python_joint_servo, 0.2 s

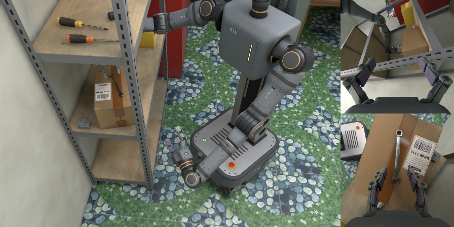R joints 28 53 73 76 -106 95, 504 -451 795, 10 45 -89, 98 -20 0, 56. L joints 31 -2 35 92 -107 -42, 472 -22 714, -27 -95 18, 28 -26 -93, 106. Torso joints 550. Camera 940 591 1812, -38 -50 -78, -78 63 -2
right.servo_j([0.482, 0.922, 1.268, 1.327, -1.842, 1.661])
right.gripper.move(0.056)
left.servo_j([0.541, -0.038, 0.608, 1.609, -1.863, -0.734])
left.gripper.move(0.106)
torso.move(0.550)

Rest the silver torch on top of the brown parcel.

right.servo_j([0.448, 1.053, 1.081, 1.509, -1.743, 1.619])
left.servo_j([0.542, -0.038, 0.604, 1.609, -1.863, -0.736])
